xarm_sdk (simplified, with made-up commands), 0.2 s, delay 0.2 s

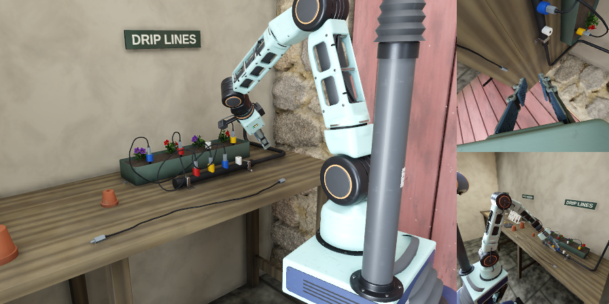R 477 -272 160, 17 -73 -66, 83 -25 50, 32. Base. Camera -280 740 471, 65 -71 -27, -75 -67 -2
arm.set_servo_cartesian([477.2, -272.1, 160.4, 143.0, 34.1, 50.0])
arm.set_gripper_position(200)
base.move(0.0, 0.0, 0.0)

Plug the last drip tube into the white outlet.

arm.set_servo_cartesian([440.4, -256.3, 106.8, 166.6, 46.9, 75.5])
base.move(0.0, 0.1, 0.0)
